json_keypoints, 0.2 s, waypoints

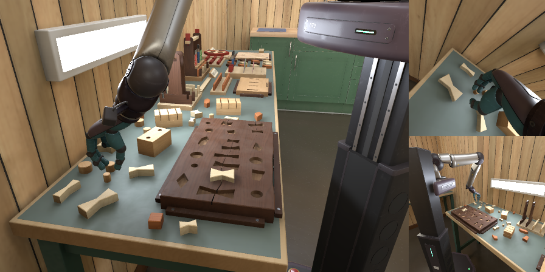R 553 -181 83, -4 -5 -100, 77 -63 0, 21, tips 16 30 123, 23 65 125, 6 66 125, -10 40 65, -21 39 59. Base. Camera 583 432 429, -36 -83 -43, -92 40 -1
{"arm": {"points": [558.6, -175.2, 202.9, 537.5, -168.5, 83.2, 569.0, -194.2, 83.1], "thumb": [15.5, 29.8, 123.4], "index": [23.5, 65.1, 124.7], "middle": [6.3, 65.7, 124.6], "ring": [-9.6, 40.1, 65.0], "little": [-21.4, 39.1, 58.9]}, "base": [0.0, 0.0, 0.000]}

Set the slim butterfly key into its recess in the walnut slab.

{"arm": {"points": [617.5, -203.8, 198.6, 598.7, -190.9, 78.6, 632.4, -221.0, 78.6], "thumb": [14.9, 26.4, 124.2], "index": [23.8, 67.1, 125.2], "middle": [6.3, 67.5, 125.4], "ring": [-9.6, 40.2, 66.0], "little": [-21.5, 38.9, 60.0]}}
